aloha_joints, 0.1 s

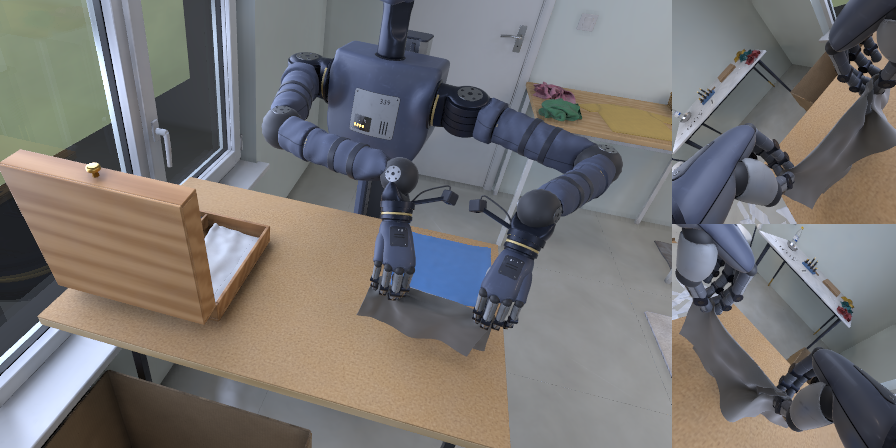R joints 86 -14 -87 64 53 -71 59, 563 227 957, 1 1 -100, 92 39 1, 0, tips 16 42 122, 20 57 125, 4 56 125, -12 52 122, -28 54 109. L joints 76 76 -75 102 75 -57 20, 554 394 959, 0 0 -100, -99 16 0, 0, tips 16 -42 122, 20 -56 125, 4 -57 124, -12 -53 122, -28 -55 109. Torso joints 661. Base. Camera 1233 323 1569, -77 -27 -58, -39 91 9
[1.326, 1.334, -1.307, 1.789, 1.317, -0.990, 0.345, 0.00, 0.016, -0.042, 0.122, 0.020, -0.056, 0.125, 0.004, -0.057, 0.124, -0.012, -0.053, 0.122, -0.028, -0.055, 0.109, 1.503, -0.237, -1.514, 1.122, 0.928, -1.238, 1.038, 0.00, 0.016, 0.042, 0.122, 0.020, 0.057, 0.125, 0.004, 0.056, 0.125, -0.012, 0.052, 0.122, -0.028, 0.054, 0.109, 0.661, 0.000, 0.000, 0.000]

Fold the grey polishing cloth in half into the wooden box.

[1.347, 1.326, -1.295, 1.810, 1.337, -1.021, 0.331, 0.00, 0.017, -0.050, 0.119, 0.020, -0.049, 0.123, 0.004, -0.056, 0.124, -0.012, -0.053, 0.122, -0.028, -0.055, 0.109, 1.529, -0.196, -1.512, 1.200, 0.944, -1.289, 1.096, 0.00, 0.016, 0.049, 0.120, 0.020, 0.050, 0.123, 0.005, 0.053, 0.123, -0.012, 0.052, 0.122, -0.028, 0.054, 0.109, 0.662, 0.000, 0.000, 0.000]
